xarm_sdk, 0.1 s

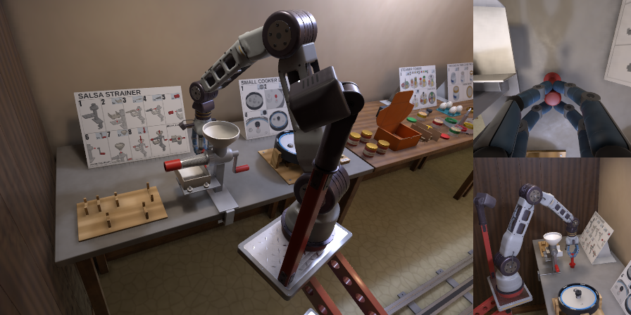R 757 73 110, 0 0 -100, 97 -25 0, 0, tips 18 -6 147, 18 9 147, -18 10 147, -18 -8 148. Base. Camera 13 639 734, 57 -59 -57, -67 -74 10
arm.set_servo_cartesian([757.2, 73.2, 110.1, 180.0, -0.1, 75.6])
arm.set_gripper_position(0)
arm.move_thumb(18.4, -6.5, 147.4)
arm.move_index(18.4, 9.0, 147.2)
arm.move_middle(-18.4, 9.5, 147.5)
arm.move_ring(-18.4, -7.9, 147.6)
base.move(0.0, 0.0, 0.0)

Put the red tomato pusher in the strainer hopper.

arm.set_servo_cartesian([757.2, 73.2, 110.5, 180.0, -0.1, 75.6])
arm.move_thumb(18.4, -0.1, 144.4)
arm.move_index(18.4, 1.6, 143.7)
arm.move_middle(-18.4, 1.0, 144.0)
arm.move_ring(-18.4, 0.5, 144.1)
